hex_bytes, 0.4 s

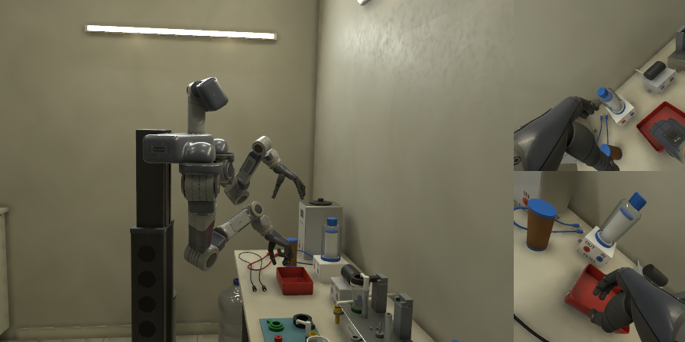R 101 533 1629, 0 100 0, 100 0 10, 23, tips 15 28 124, 24 66 126, 6 66 125, -10 40 66, -22 39 59. L 135 282 1725, 0 100 0, -100 0 3, 96, tips 15 12 123, 21 -106 124, 4 -106 125, -13 -107 122, -28 -104 102. Base. Camera 622, 0 10 99, 100 -2 0

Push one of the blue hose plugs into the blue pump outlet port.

8027FE8BA800800800C19800800800800800800800800800800800800800800800800800800800800800000800800800800800800800800800800800800800800800800800800
